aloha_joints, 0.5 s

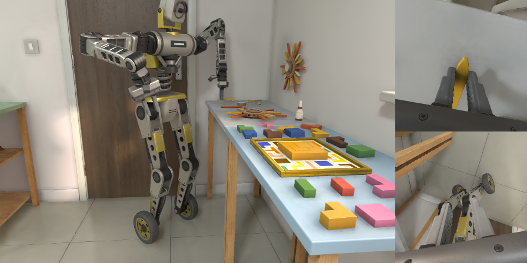R joints 70 80 -83 88 -69 79 20, 382 -411 941, -8 39 -92, -30 -89 -35, 28. L joints 20 124 -96 135 -129 20 83, 74 442 875, 0 0 -100, -72 69 0, 18. Torso joints 467. Base. Camera 1255 -1100 1145, -65 71 -26, 74 67 0
[0.356, 2.160, -1.677, 2.362, -2.249, 0.345, 1.455, 0.16, 1.224, 1.396, -1.455, 1.535, -1.206, 1.384, 0.343, 0.25, 0.467, 0.000, 0.000, 0.000]

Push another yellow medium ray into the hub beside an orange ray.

[0.333, 2.012, -1.286, 2.342, -1.948, 0.640, 1.568, 0.13, 1.224, 1.396, -1.455, 1.535, -1.205, 1.385, 0.343, 0.25, 0.467, 0.000, 0.000, 0.000]
